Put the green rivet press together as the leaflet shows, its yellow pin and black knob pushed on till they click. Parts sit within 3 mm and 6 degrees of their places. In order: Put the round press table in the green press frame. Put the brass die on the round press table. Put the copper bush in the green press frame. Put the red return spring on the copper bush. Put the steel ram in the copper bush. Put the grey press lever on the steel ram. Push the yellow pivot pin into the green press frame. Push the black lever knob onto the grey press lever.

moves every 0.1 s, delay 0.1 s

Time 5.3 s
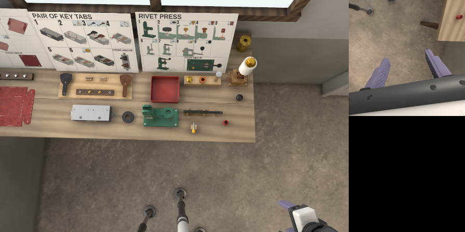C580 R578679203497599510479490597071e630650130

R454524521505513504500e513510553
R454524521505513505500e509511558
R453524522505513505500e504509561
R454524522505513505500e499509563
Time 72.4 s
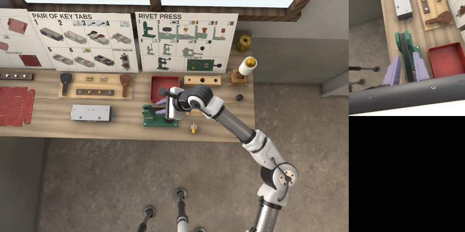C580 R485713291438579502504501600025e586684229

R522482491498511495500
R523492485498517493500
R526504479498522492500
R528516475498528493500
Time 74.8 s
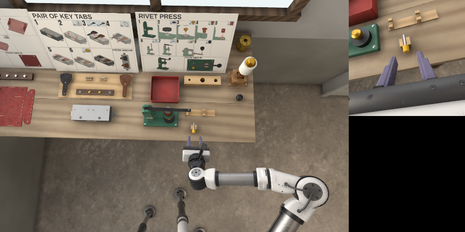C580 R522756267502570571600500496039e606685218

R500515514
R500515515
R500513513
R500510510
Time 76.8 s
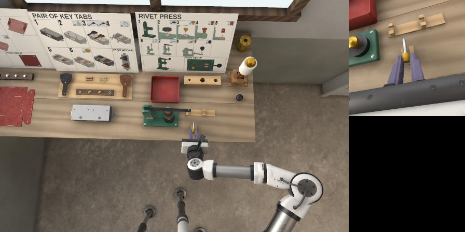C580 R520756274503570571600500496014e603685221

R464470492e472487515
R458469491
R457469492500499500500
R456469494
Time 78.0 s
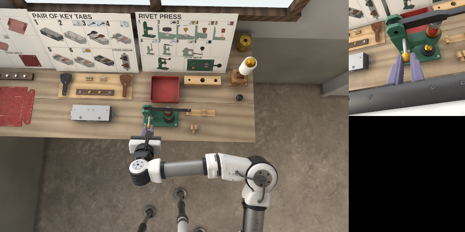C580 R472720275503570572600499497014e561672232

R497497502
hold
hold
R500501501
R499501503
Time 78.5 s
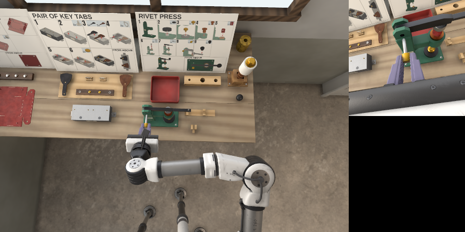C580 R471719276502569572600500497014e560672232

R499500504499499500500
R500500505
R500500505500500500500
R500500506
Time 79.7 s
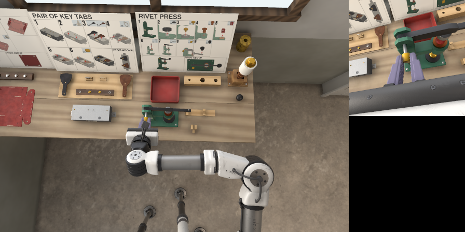C580 R471719283502570571600499498014e560673233

R501500507
R501500508
R500500510
R500500511
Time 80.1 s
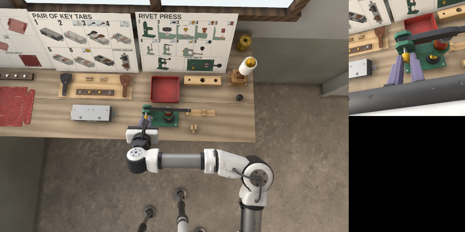C580 R471719284502571571600499498014e560673233

R501500511
R501500510
R500500509
R500500508
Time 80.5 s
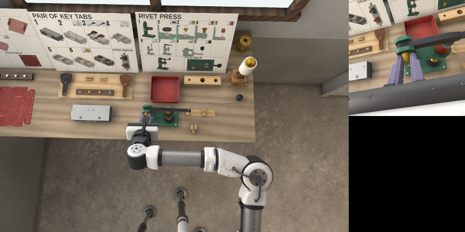C580 R471719287502571571600499498014e560674233

hold
R500500504
R500500502
R500500499
hold
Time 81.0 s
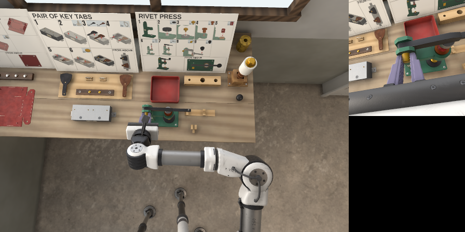C580 R471719287502570571600499498014e560674233

R500500498
hold
hold
R500500500
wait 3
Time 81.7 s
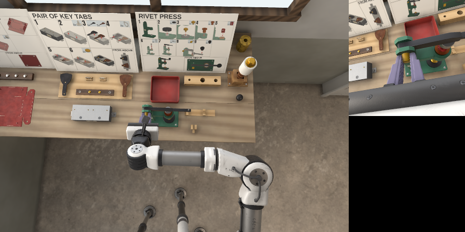C580 R471719287502570572600499498014e560674233

R500500500500500500516
hold
hold
hold
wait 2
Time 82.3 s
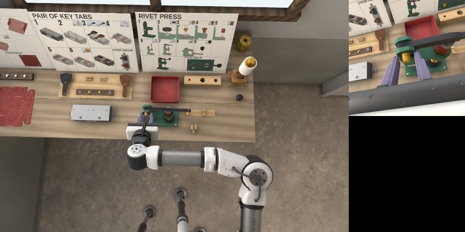C580 R471719287502570572600499498030e560674233

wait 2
R500498493
R500496485500500500526
R501493476
R505493472
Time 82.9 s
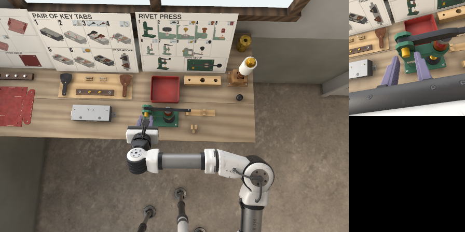C580 R471718281502570572600500498030e561672232

R516498478
R529505488
R541512500
R548517507
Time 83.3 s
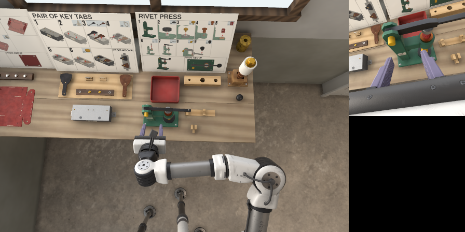C580 R482719275501570572600500498056e572671231

R551519512
R551520514
R551519515
R551519515
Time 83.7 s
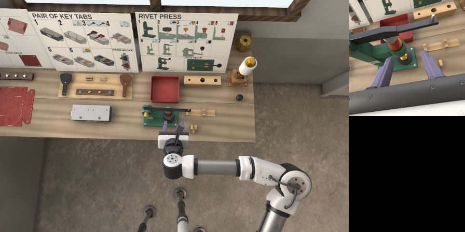C580 R504727281502570572600500498056e592676225

R551519516e541508478
R550518517
R550518517
R550518517500501500500
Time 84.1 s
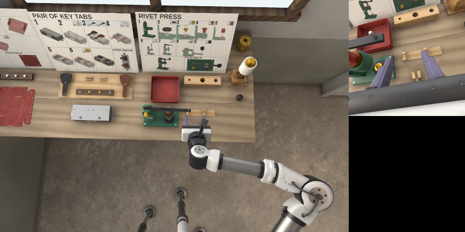C580 R526735288502570571600500498056e609680215

R550518518e529509476
R550518518e526508476
R551517519e523509477
R550517518e521510478
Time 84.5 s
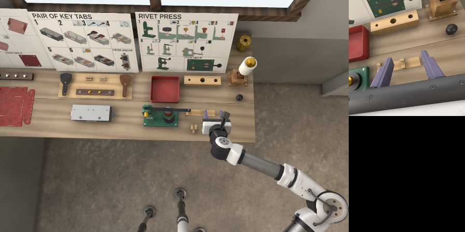C580 R547743296502570571600500497056e621685205

R550518518e518511480
R550518518e515510482
R548517518e513508483
R544515516e509507488
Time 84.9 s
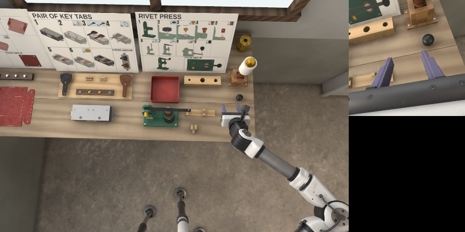C580 R568751304502570571600500497056e627689198

R534511512e506506492
R523507508e505504493
R512505504e502503497
Re500500500
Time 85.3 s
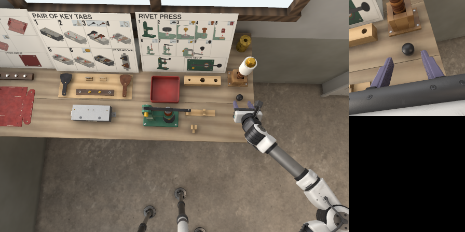C580 R579755308502571571600500498056e629691195

hold
R500500500
hold
hold
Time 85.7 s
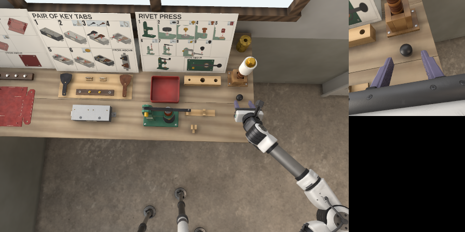C580 R579755308502570571600500497056e629690195

R499503503
R499508506
R499514511
R500517515
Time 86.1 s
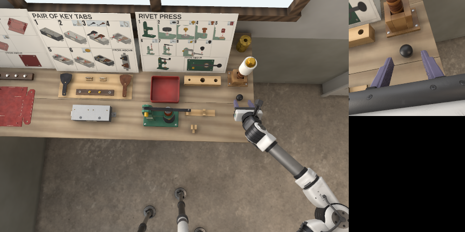C580 R579758310502571571600500497056e628693197

R499517516501500500500
R500515514
R500511511
R501507507
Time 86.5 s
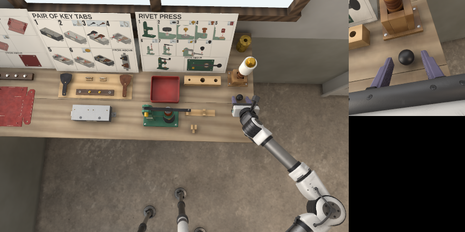C580 R579764316502570571600500497056e625698201

R500503504
hold
hold
R500499500500500500460
R500499500500500500460
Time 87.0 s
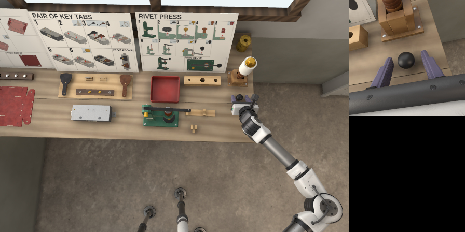C580 R579765317502570571600499497056e625699202

R500500500500500500460
hold
hold
R500500500500500500460
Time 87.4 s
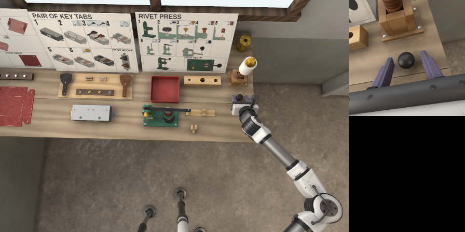C580 R579765317502570571600499497039e625699202

R500500500500500500468
hold
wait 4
R500494500e500493501
R500488500e500488499
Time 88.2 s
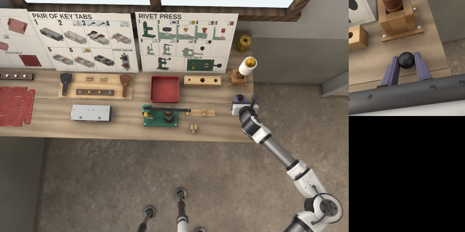C580 R579765317502570571600499497030e625698202

R498482499
R495479497
R488478492
R480479487
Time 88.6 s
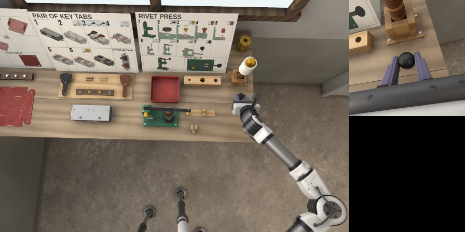C580 R577757316502570571600500497030e625692201

R471476482
R466473478e497481501
R464472476499500500500e495479503
R463472476e494480504
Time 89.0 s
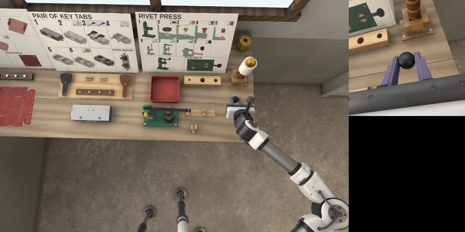C580 R565746308502570572600500497030e624685201

R463472476e492480505
R463471475e490480506
R464471475e488480507
R464471476e487480508
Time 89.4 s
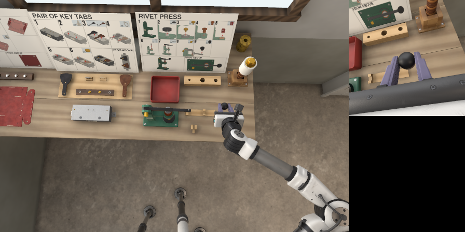C580 R549733297502570571600500497030e620677204

R463472477e485479509
R462472478e482480511
R461472480
R460472482e477492518
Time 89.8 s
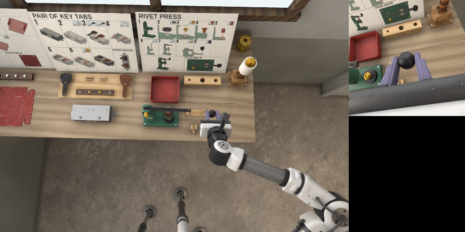C580 R534721288502570571600500497030e613668208

R460474486499500500500e476501522
R462478491e474499521
R470484495
R479489498
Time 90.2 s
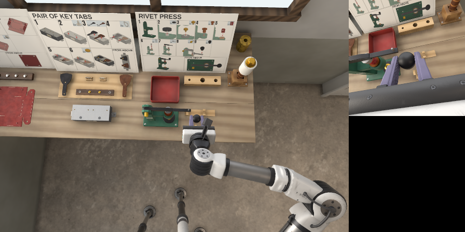C580 R517711282502571571600500497030e602667216

R489494500
R495498500
hold
hold
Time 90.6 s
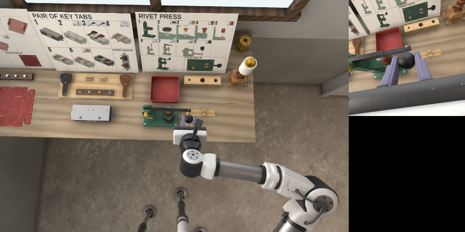C580 R513709282502571571600500497030e599666218

hold
R501501505
R501501510
R501501516501500500500
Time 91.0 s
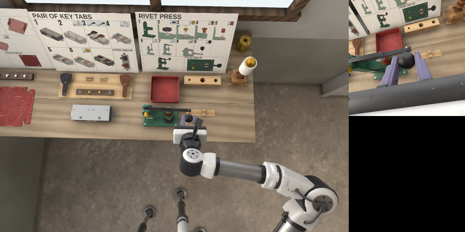C580 R513709284502571571600500497030e599667218

R501501520
R501501520
R502501516501500500500
R501500509
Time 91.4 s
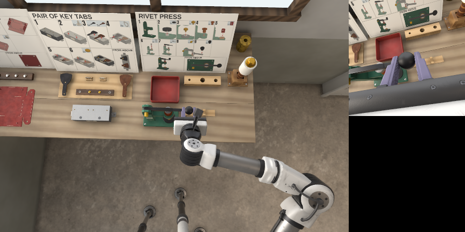C580 R514710292503570572600500497030e598668219

R500500504
hold
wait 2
R500501500
R500502499
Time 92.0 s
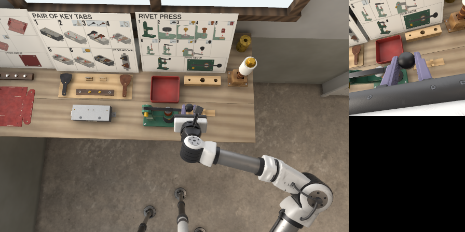C580 R514710293502569572600500497030e598668220

R500504499
R500504500
R500504500
R500504500
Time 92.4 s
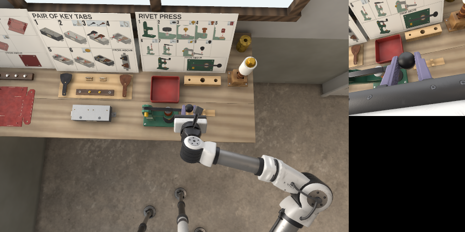C580 R514711293502569572600500497030e598669220

R500504500
R500504500
R500505500
R500505501
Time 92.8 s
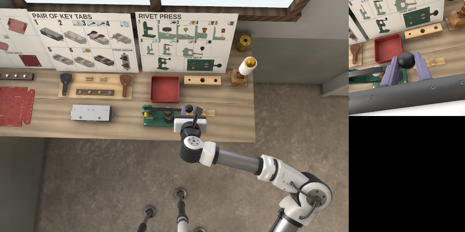C580 R514713293502569572600500497030e598670220

R500505501
R500505500
R500506500
R500509500
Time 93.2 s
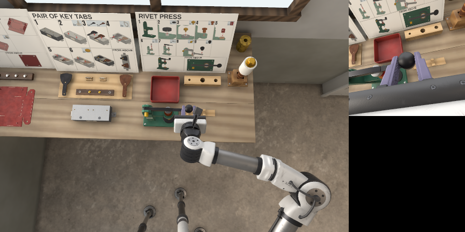C580 R514714293502569573600500497030e598671220

R500510500
hold
hold
R501506501
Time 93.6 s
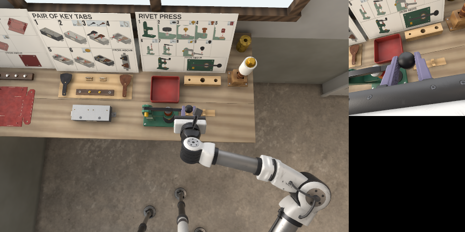C580 R514714293502568573600500497030e598671220

R500503501
R500501500
R500499500
hold
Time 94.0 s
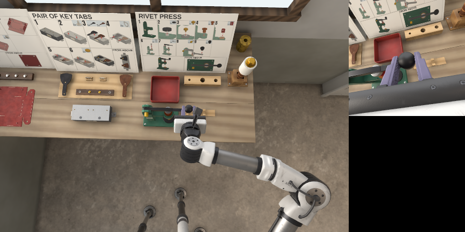C580 R514714293502569572600500497030e598671220

R500498500
hold
R500499500
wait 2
R500499500500500501516
hold
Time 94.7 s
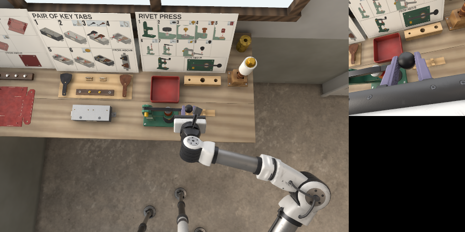C580 R514714293503570572600499497030e597670220

hold
hold
hold
hold
R500499498
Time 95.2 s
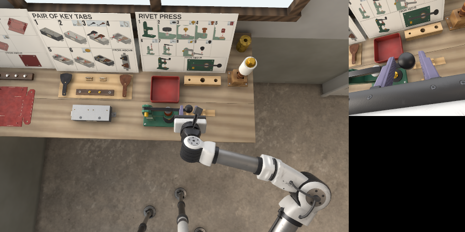C580 R514714293502570572600500497046e598670220

R500496495
R500490489
R500483482
R499479475e505493494
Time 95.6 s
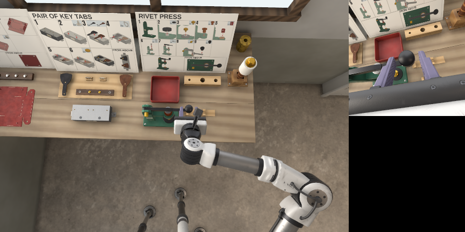C580 R514711289502569572600500497046e599668219

R498477469e505501497
R498479467e504500497
R499482469
R499486475
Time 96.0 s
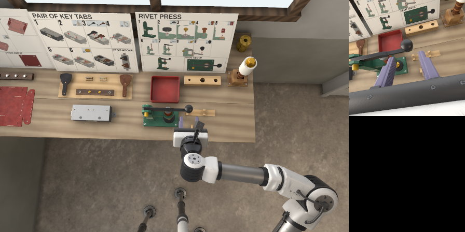C580 R513701277502569572600500497046e601667217

R499491483
R500496490
hold
hold
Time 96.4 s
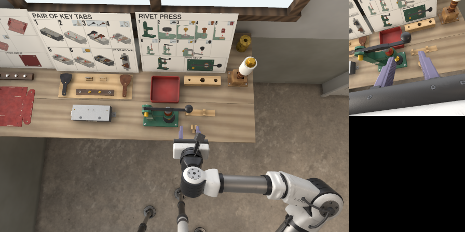C580 R513698270502569572600500497046e601665215

hold
hold
hold
hold
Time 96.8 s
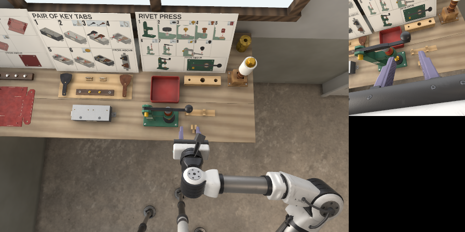C580 R513698270502569572600500497046e601665216

hold
hold
hold
hold
